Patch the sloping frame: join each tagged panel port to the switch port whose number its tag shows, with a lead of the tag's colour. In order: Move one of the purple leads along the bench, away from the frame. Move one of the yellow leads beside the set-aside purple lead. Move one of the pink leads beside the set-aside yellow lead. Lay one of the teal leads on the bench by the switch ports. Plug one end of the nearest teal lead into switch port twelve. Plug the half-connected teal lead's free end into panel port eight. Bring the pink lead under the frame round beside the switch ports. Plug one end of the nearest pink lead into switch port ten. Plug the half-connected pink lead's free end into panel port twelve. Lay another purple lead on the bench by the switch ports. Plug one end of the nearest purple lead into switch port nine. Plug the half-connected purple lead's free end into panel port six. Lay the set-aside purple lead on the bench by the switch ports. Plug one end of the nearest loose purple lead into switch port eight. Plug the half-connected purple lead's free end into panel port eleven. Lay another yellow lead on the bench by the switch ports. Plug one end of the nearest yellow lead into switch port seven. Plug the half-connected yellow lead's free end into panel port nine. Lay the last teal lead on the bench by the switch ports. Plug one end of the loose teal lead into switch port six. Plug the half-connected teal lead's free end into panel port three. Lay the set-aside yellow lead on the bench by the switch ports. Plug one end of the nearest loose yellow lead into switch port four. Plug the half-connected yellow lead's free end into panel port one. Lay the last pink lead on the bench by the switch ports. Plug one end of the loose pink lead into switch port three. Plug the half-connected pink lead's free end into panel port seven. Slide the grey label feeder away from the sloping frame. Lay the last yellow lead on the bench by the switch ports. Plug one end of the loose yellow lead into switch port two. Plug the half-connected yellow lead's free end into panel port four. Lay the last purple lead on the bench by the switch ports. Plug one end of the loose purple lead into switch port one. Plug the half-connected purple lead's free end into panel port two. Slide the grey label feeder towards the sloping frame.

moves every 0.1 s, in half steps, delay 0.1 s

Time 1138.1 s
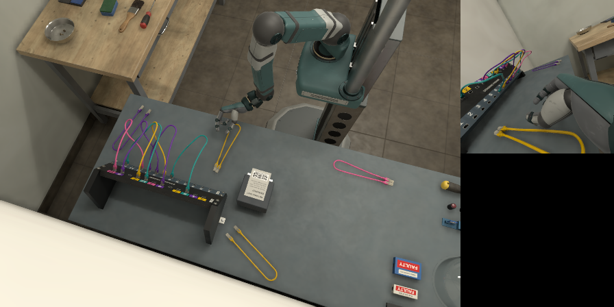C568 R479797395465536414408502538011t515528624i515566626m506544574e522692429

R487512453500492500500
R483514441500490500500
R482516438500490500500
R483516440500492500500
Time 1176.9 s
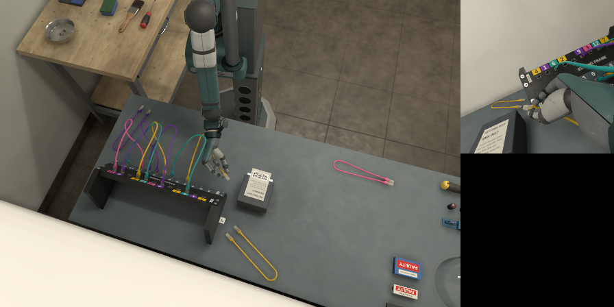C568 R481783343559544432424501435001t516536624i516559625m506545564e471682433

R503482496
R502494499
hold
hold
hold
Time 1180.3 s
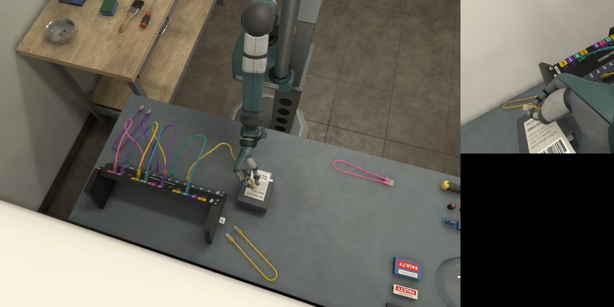C568 R508778331547546424414502448001t516536624i516559625m506545564e513677424

R414500538500518500500
R416500537500518500500
R425500533500516500500t502508498i501493498
R435500531500514500500t502507498
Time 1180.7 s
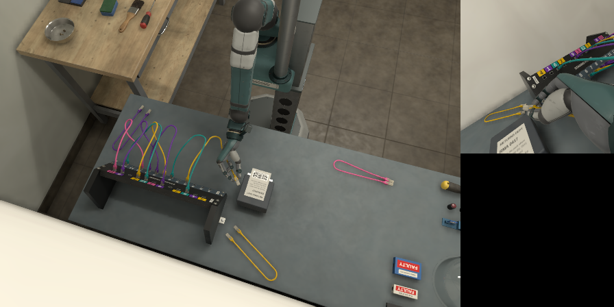C568 R493778338539546420409502458001t516536624i516559625m506545564e506676427

R451500523500510500500
R466498516500508500500i501493498
R479498508
hold
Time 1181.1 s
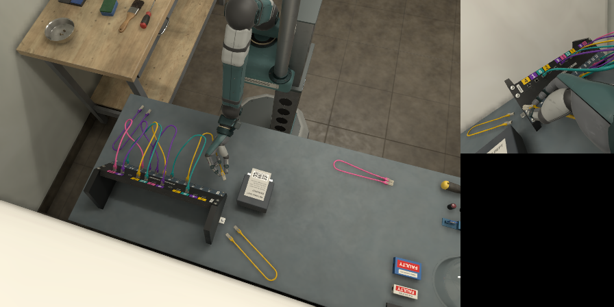C568 R480778343531546417406502466001t517536624i516559625m506545564e502675429

R498500501
hold
B499500500
B492500500
B479500501
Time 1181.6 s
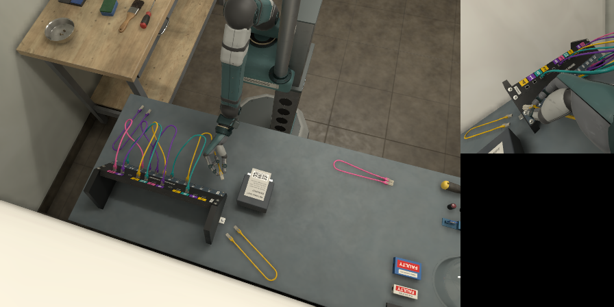C568 R479778343530546416406502467001t517536624i516559625m506545564e501675429

B464500501
B451500502
B442500502
B439500502
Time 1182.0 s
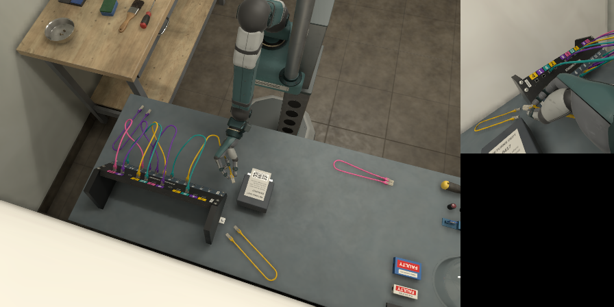C568 R492778339531546416406502466001t517536624i516559625m506545564e514675425

B440500502
B445500502
B454500502
Rt500506498 B467500502
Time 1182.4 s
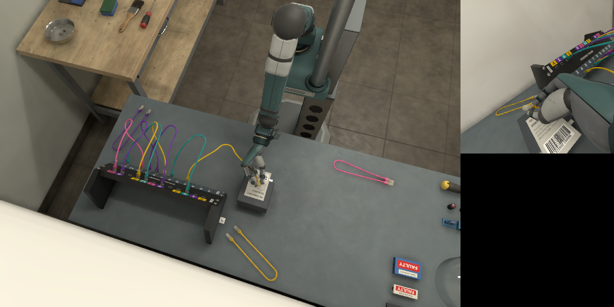C568 R514778332531546417406502466001t517536624i516560625m506545564e538675417

B483500501
hold
hold
hold
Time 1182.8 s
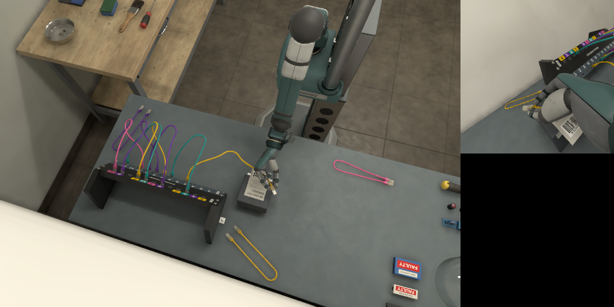C568 R526778328531546417406502466001t516536624i516560625m506545564e546675414

hold
hold
hold
R487500506500502500500
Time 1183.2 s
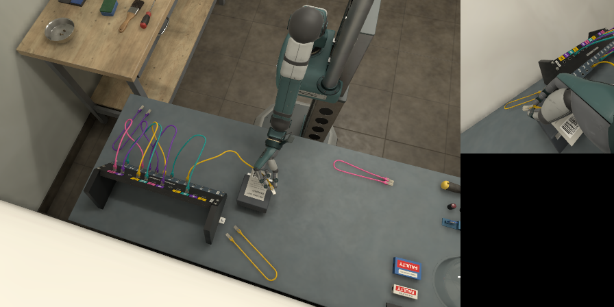C568 R525778328531546417406502466001t516536624i516560625m506545564e546675414

R472500511500506500500
R450500517500510500500
R435500522500514500500
R422500528500516500500
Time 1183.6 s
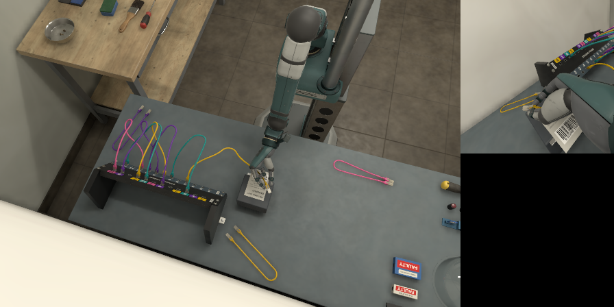C568 R520778330528546416405502469001t516536624i516560625m506545564e544675415

R413500532500518500500
R410500534500518500500
R407500533500518500500
R407500533500518500500
